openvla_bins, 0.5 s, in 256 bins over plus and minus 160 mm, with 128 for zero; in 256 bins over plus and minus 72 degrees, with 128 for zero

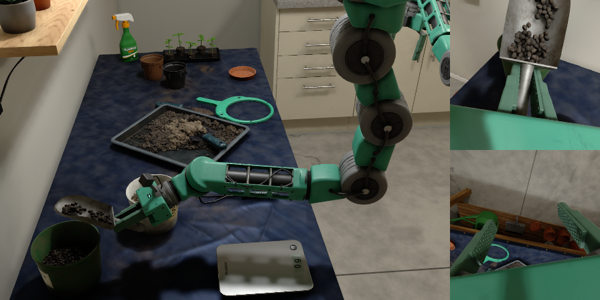R 610 -343 1710, -8 83 56, 54 50 -67, 104. L -268 181 1168, -87 48 -13, -35 -40 85, 17. Base. Camera 913, -2 -84 -54

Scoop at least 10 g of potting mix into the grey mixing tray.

128 128 128 128 128 128 255 157 80 172 129 144 133 0 128 128 128
